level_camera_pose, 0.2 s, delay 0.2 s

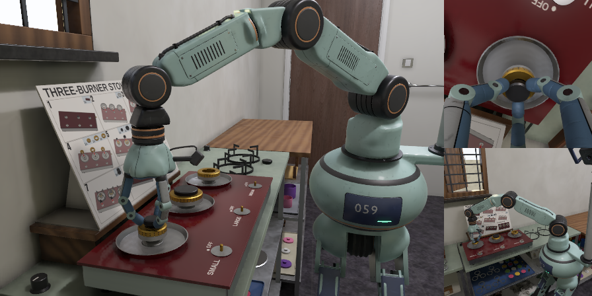R -136 284 631, 0 100 0, -34 0 -94, 27, tips 0 -22 146, 18 10 146, -19 11 146. Base. Camera 408, 0 23 97, 100 0 0
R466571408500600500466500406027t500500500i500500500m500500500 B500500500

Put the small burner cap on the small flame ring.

R466572408500600500466500406029t500498500i502501500m498501500
